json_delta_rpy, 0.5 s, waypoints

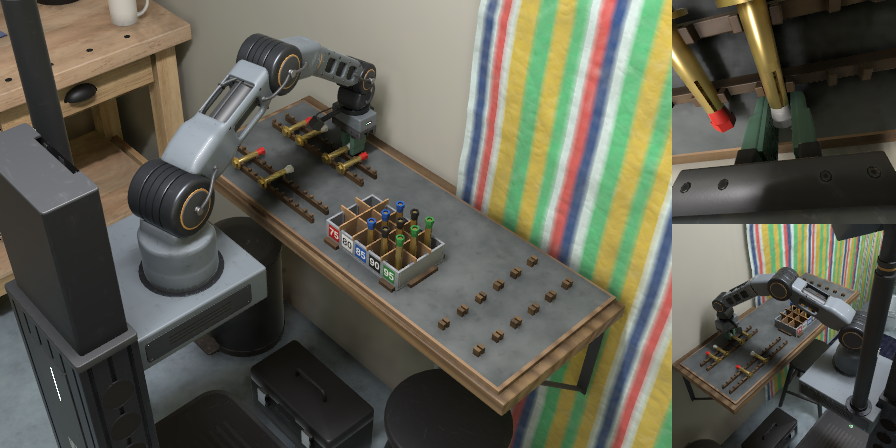R 625 135 31, -1 0 -100, 2 100 0, 15. Base. Camera -535 -1077 1216, 51 56 -65, 74 -67 1

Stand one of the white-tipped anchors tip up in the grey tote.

{"arm": {"position": {"x": -8.6, "y": -0.3, "z": 24.8}, "rotation": {"roll": 0.1, "pitch": -0.1, "yaw": 0.0}, "grip": 0.15}}
